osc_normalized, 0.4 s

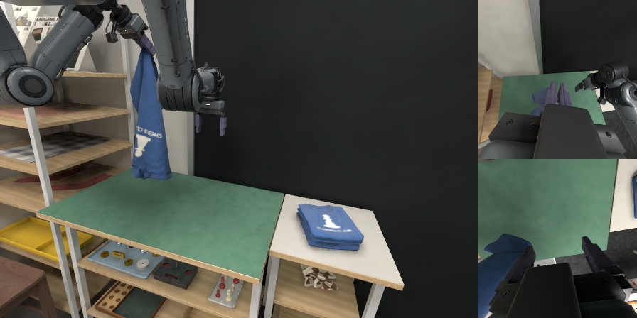R 538 -139 354, 0 0 -100, 0 -100 0, 94. L 473 76 638, 74 -21 -64, -26 -96 0, 7. Base. Camera -333 -520 571, 91 26 -33, 30 -95 7

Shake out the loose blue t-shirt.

[0.000, 0.000, 0.000, 0.000, 0.000, 0.000, -1.00, 0.000, 0.000, 0.000, 0.000, 0.000, 0.000, 0.89, 0.000, 0.000, 0.000]
